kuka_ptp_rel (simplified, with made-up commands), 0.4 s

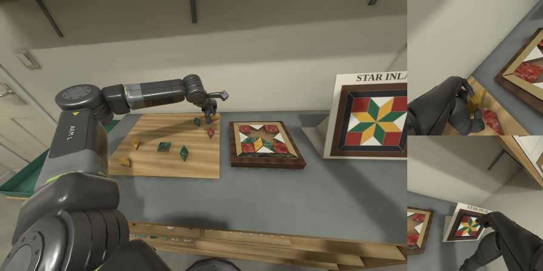R joints 133 18 -83 57 -95 95 -142, 600 -116 1229, 0 0 -100, 100 0 0, 96, tips 15 -12 123, 21 106 124, 4 106 125, -13 107 122, -28 104 102. L joints 122 63 -115 99 69 -61 58, 578 360 916, 2 -2 -100, -97 -24 -1, 18, tips 17 -23 107, 18 -68 108, 7 -45 63, -10 -42 57, -22 -41 51. Torso joints 200. Base. Head 36 35. Camera 135 53 1291, 58 48 -66, 58 -81 -8

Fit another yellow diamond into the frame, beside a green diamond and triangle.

R: PTP_REL {A1 0.17, A2 -0.10, A3 0.04, A4 -0.16, A5 0.02, A6 0.10, A7 -0.06}
L: PTP_REL {A1 -3.13, A2 -6.53, A3 3.20, A4 -0.01, A5 5.08, A6 7.84, A7 -6.87}
L: GRIP(2.8)
L: SET_ring({ring_x -0.8, ring_y -1.5, ring_z -1.5})
L: SET_little({little_x -0.5, little_y -1.2, little_z 0.1})
SET_torso({t1 -0.9})
